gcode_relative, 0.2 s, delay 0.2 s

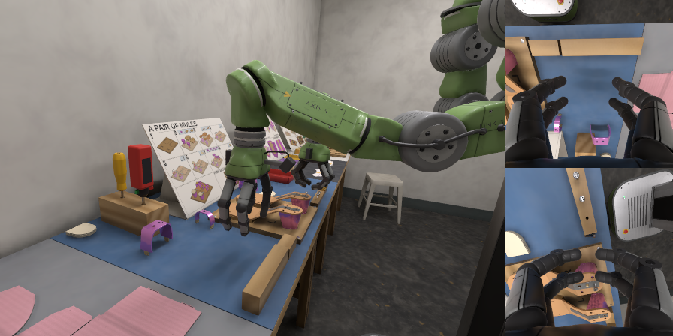R 431 -41 76, 0 2 -100, -98 22 0, 17, tips 19 -17 131, 18 17 131, -18 16 130, -18 -16 130. L 488 324 114, 0 -1 -100, 4 100 -1, 68, tips 19 42 147, 18 -42 147, -18 -42 146, -18 42 147. Base. Camera 286 757 347, 39 -88 -26, -91 -42 4

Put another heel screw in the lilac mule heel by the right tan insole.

T1 G91 G1 X-0.5 Y-19.0 Z-12.7 A-0.1 B0.2 C-3.2 S17.6
T2 G91 G1 X0.0 Y0.0 Z0.0 A0.0 B0.0 C0.0 S67.6
